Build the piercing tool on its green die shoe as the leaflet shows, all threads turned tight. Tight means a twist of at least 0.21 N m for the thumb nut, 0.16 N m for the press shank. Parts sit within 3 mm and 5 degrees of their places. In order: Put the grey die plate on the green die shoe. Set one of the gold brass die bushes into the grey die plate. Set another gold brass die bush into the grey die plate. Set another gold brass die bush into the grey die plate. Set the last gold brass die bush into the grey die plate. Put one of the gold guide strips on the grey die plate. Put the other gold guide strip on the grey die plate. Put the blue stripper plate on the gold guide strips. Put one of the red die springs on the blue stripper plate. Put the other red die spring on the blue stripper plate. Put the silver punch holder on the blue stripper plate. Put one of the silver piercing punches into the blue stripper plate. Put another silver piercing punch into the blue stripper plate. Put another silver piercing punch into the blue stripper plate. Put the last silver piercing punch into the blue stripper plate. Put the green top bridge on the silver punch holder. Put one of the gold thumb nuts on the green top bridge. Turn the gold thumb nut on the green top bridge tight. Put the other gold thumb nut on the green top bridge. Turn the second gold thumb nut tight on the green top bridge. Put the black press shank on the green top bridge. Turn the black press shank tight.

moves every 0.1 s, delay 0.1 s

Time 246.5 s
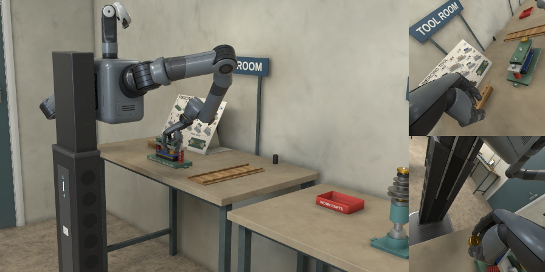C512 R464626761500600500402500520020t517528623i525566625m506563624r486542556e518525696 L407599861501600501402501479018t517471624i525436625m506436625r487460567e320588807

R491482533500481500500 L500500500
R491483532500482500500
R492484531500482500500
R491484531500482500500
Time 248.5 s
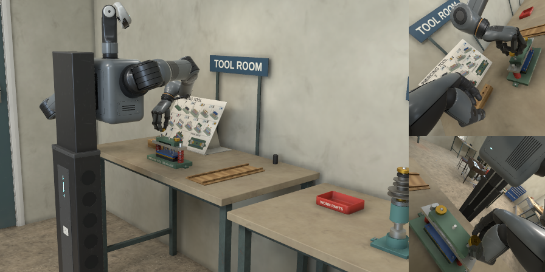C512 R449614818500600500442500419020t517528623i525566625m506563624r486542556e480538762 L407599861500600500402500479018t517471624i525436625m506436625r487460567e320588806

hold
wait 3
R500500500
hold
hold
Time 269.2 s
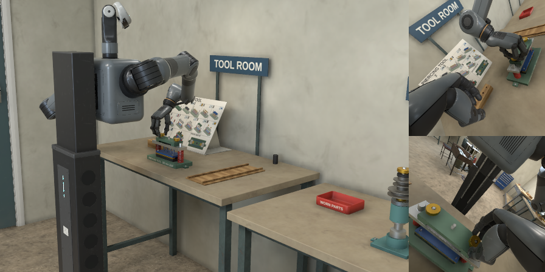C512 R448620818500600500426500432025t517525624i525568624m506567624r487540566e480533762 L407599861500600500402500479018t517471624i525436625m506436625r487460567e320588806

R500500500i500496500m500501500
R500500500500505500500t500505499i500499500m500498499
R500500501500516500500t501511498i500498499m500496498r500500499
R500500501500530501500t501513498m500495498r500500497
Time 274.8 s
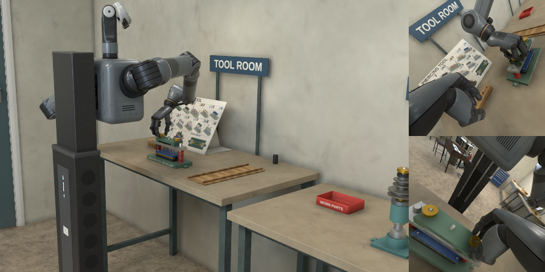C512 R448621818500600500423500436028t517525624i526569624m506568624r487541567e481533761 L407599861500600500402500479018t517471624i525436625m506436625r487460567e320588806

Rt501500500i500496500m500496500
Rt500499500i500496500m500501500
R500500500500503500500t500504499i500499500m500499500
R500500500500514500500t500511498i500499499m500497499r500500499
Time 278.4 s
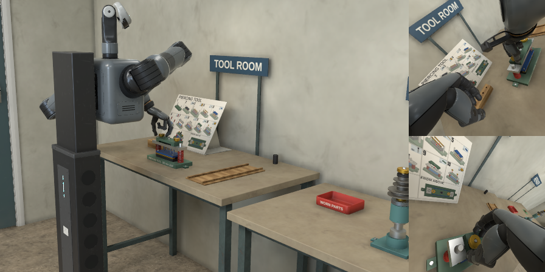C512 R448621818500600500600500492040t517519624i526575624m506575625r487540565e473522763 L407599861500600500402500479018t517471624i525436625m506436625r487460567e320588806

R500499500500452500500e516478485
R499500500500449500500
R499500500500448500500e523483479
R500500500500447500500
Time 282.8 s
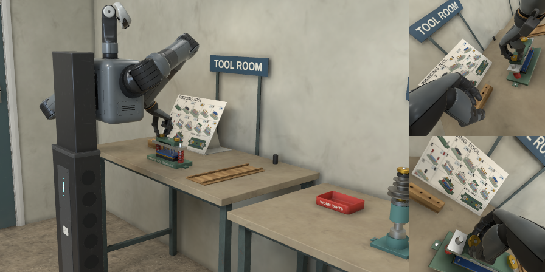C512 R448621818499600501590500544021t517527624i525566624m506563625r486542556e479515758 L407599861500600500402500479018t517471624i525436625m506436625r487460567e320588806

R499500500500539500500t500505499i500498499m500499499
R499500500500522500500t499500500i500501500m500501500
R499500500500509500500t500499500i500501500m500501500
R500500500500503500500t500498500i500502500m500502500
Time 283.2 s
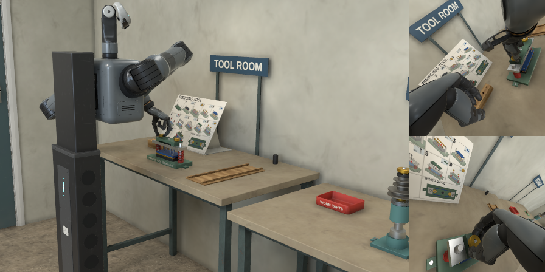C512 R448621818500600500599500487023t516526624i525567624m506564625r486542556e473523763 L407599861500600500402500479018t517471624i525436625m506436625r487460567e320588806

Rt500498500i500502500m500502500
Rt500495500i500505500m500506500r500500501
Rt501493500i501508501m500510500r500499505
Rt501495500i501506501r500497506
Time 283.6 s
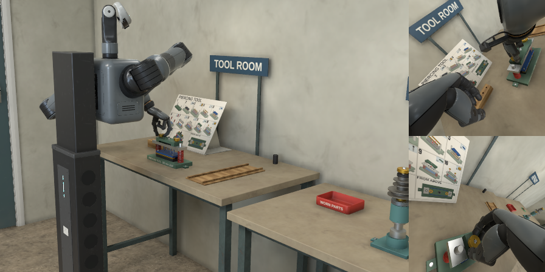C512 R448621818500600500599500485028t516523624i526569624m506567625r486542557e473523764 L407599861500600500402500479018t517471624i525436625m506436625r487460567e320588806

Ri500503500r500498507
R499500499500499500500r500499505
R500500500500490500500r500500504
R501500501500477500500
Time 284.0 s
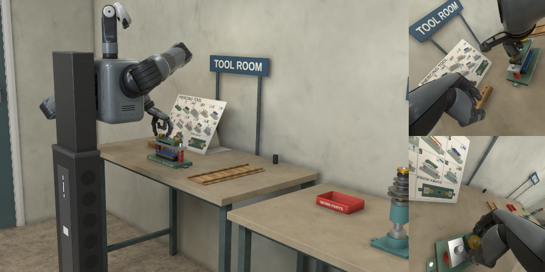C512 R448621817500600500599500485040t517519624i526575625m506575625r487540564e473523764 L407599861500600500402500479018t517471624i525436625m506436625r487460567e320588806

R501499501500463500500e511482490
R500499500500452500500
R499499500500447500500e521478481
R499500500500445500500
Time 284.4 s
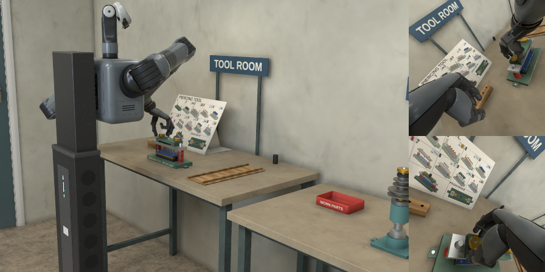C512 R448621818500600500593500536040t517518624i526575624m506575625r487540566e478517759 L407599861500600500402500479018t517471624i525436625m506436625r487460567e320588806

R499500500500445500500e526486476
R499500499500445500500
R500499499500445500500e530498473
R501500499500445501500
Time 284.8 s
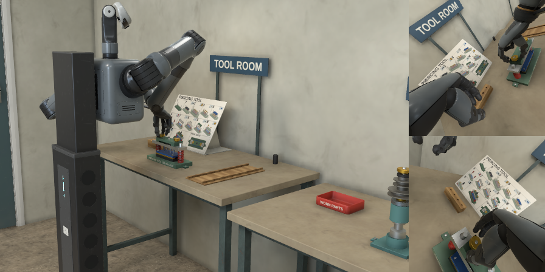C512 R447621818501600499536500593040t517518624i526575624m506575625r487540566e488511750 L407599861500600500402500479018t517471624i525436625m506436625r487460567e320588806

R501500500500445501500
R501500500500445501500
R502500500500445500500
R501500501500445500500e500514508
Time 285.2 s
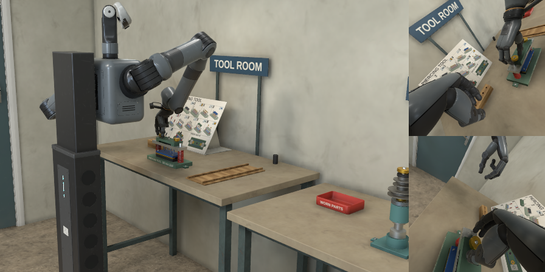C512 R447621818501600500455500589040t517518624i526575624m506575625r487540566e498513742 L407599861500600500402500479018t517471624i525436625m506436625r487460567e320589807

R501500501499446500500
R502500501499446500500
R501500501499445501500
R500500501499445501500e477527528
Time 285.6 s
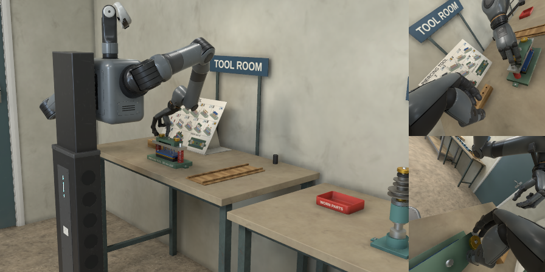C512 R448621818501600500404501528040t517518624i526575624m506575625r487540566e495520748 L407599861500600500402500479018t517471624i525436625m506436625r487460567e320588806

R499500501499445500500e473531528
R499499501500445499500t500501500m500498499e470532527
R500499501500445499500t500505500i500496500m500494499
R500500501499446499500e463524521
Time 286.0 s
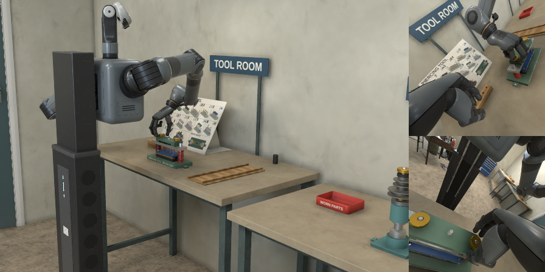C512 R448621818500600501415500447040t517518624i526575624m506575625r487540566e485532759 L407599861500600500402500479018t517471624i525436625m506436625r487460567e320588806

R499500500499458500500t500505500i500496500m500495500e473522514
R499499500499475500500t500504500i500496500m500496500e486514507
R500499501500488499500t500504500i500496500m500496500
R500500500t500499500i500496500m500496500
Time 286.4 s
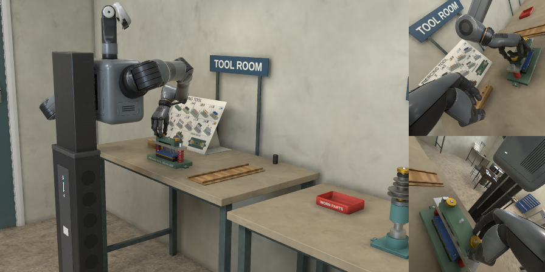C512 R448621818499600500462500408029t517524624i526570624m506569624r487540566e474540765 L407599861500600500402500479018t517471624i525436625m506436625r487460567e320589807

Ri500496500m500496500
Ri500496500m500496500
Ri500496500m500501500
R500500501500508500500i500496500m500501500e508507497 Le500500500
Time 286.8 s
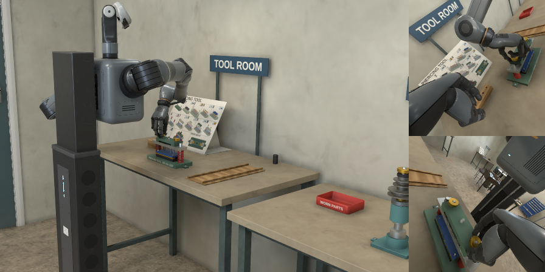C512 R448621818500600500465500406026t517523624i525565624m506564625r487540566e473540766 L407599861500600500402500479018t517471624i525436625m506436625r487460567e320588806

R500500501500520500500t500503500i500499500m500499500
R501501500500534501500t501517496i499493498m500491497r500501498
R500501500501546501500t502530490i499487495m500485494r500500497
R500500501501552500500t504537484i498481493m500480491
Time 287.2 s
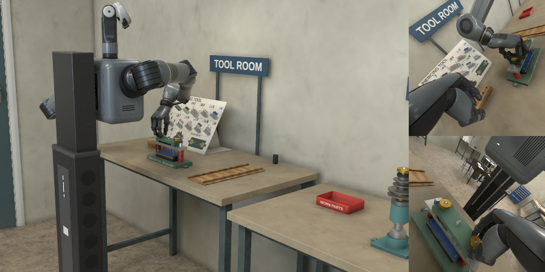C512 R448621818500600500440500420022t517526623i525564625m506565625r487540566e480542762 L407599861500600500402500479018t517471624i525436625m506436625r487460567e320588806

R500500501500554501500r500500497
R500499501500555501500t504536485i498481493m500479491r500500497
R500499501501555500500
R500499501501555500500m500479490r500500497
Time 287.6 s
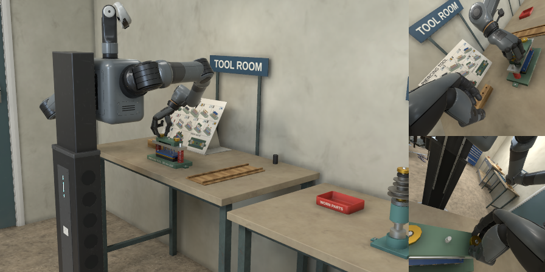C512 R448621817501600499401500487019t517528623i525563624m506564625r487540562e498538750 L407599860500600500402500479018t517471624i525436625m506436625r487460567e320588806

R501499501501554501500
R501499501501538501500
R501499501501516501500r500501498
hold
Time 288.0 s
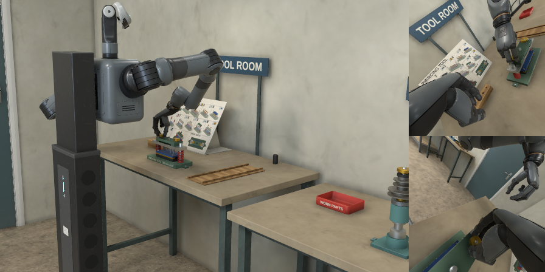C512 R447621817500600500417500556019t517528623i525562624m506564625r487540559e505529740 L407599860500600500402500479018t517471624i525436625m506436625r487460567e320588806

hold
Rt505536484r500501499
Re495490504
Re491482506
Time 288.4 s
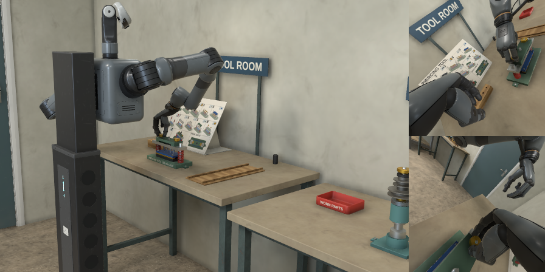C512 R447621817499600500419500559019t517528623i525562624m506564625r487541558e505528739 L407599861500600500402500479018t517471624i525436625m506436625r487460567e320588806

Re490481506
R501498501e490483506
Re489484507
Re489484506
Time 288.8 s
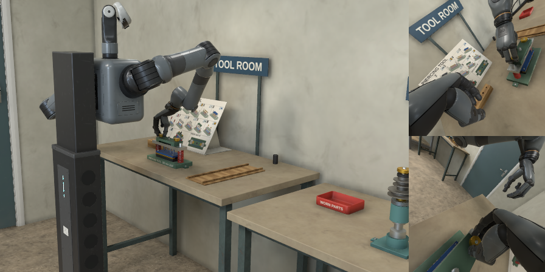C512 R447621817499600500419500559019t517528623i525562624m506564625r487542557e501521742 L407599861500600500402500479018t517471624i525436625m506436625r487460567e320588807

R500498501e489486506
Re489486505
Re488487506
Re487486506
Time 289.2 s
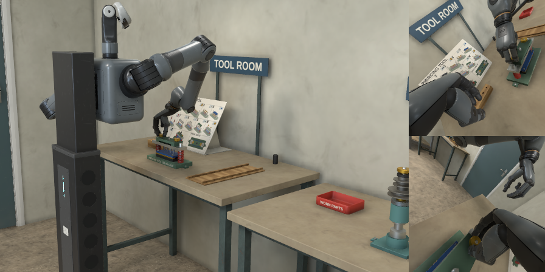C512 R448621817500600500419500559019t517528623i525562624m506564625r487542557e497515744 L407599861500600500402500479018t517471624i525436625m506436625r487460567e320588806

R500498501500504500500e489487504
R500498501500516500500
R500498502501528500500
R500499501501534500500
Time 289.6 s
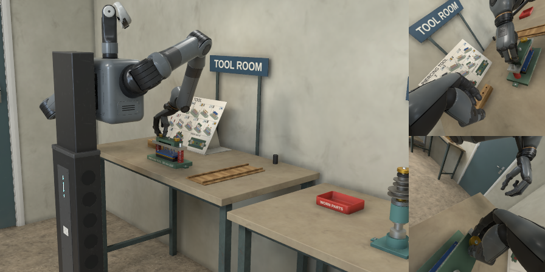C512 R448621818500600499426500567019t518528623i525562624m506564625r487542557e494511745 L407599861500600500402500479018t517471624i525436625m506436625r487460567e320588806

R501498501500535500500
R501498501500534500500t503533486i499484493m500482491r500501499
R501499501500534500500t504535485i499483493m500481490e511524495
R502499500501535500500t504533486i499484494m500481491
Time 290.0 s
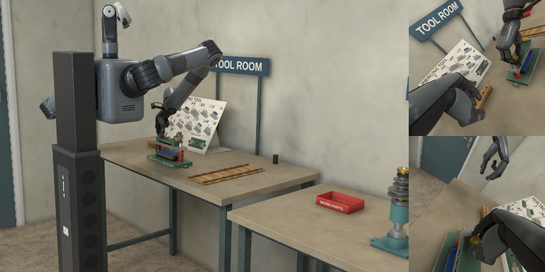C512 R447621818500600499468501595019t517527623i525562624m506564625r487542557e505522738 L407599861500600500402500479018t517471624i525436625m506436625r487460567e320588806

R502499500501535499500t506535485i499484494m500480490e498513508
R502499500500535499500t507536484i499483493m500478489
R502499500500531499500t509536484
R502499500500519500500
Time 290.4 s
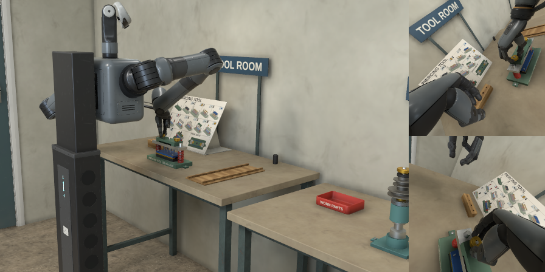C512 R447621818500600500519500598019t512528623i525561624m506565625r486543556e504529741 L407599861500600500402500479018t517471624i525436625m506436625r487460567e320588806

Rt513537484
R503498499
hold
Rt511527491i499489496m500484493
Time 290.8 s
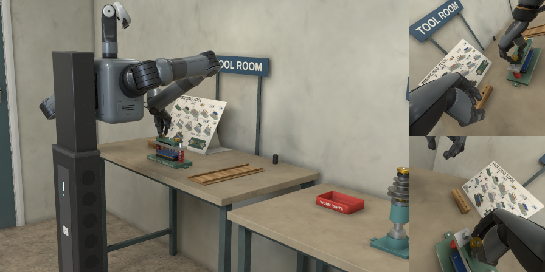C512 R447621818499600500535500594019t510528623i525560624m506565625r486543556e503531743 L407599861500600500402500479018t517471624i525436625m506436625r487460567e320588806

R503498499500501499500t503508498i500497499m500495498
Rt500499500i500501500m500501500
Rt500499500i500501500m500501500
Rt500499500i500502500m500501500
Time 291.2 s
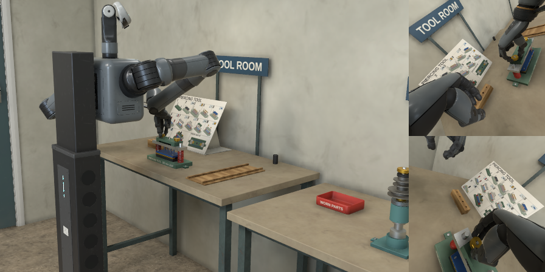C512 R447621818500600500535500594023t510525623i525562624m506566625r486543556e503531743 L407599861500600500402500479018t517471624i525436625m506436625r487460567e320588806

Rt500499500i500502500m500502500
Rt501496500i501505500m500506500r500499502
Rt504492500i501511500m500508499r500498506
Rt505494500r500497506
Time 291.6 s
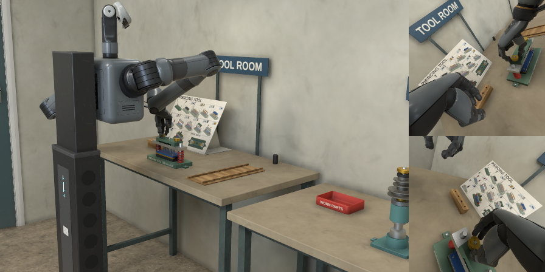C512 R448620818500600500536500593030t511522623i525567624m506570625r486542557e503531743 L407599861500600500402500479018t517471624i525436625m506436625r487460567e320588806

Rt505497500i501506500r500498506
R499500500t503501500m500501500r500499505
Rr500500504e499497501
hold
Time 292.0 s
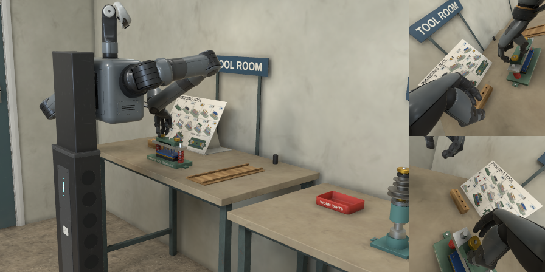C512 R448620818500600500536500593040t516518623i526575624m506575624r487540565e503531743 L407599861500600500402500479018t517471624i525436625m506436625r487460567e320588806

Rt501500501
R500499499
hold
hold
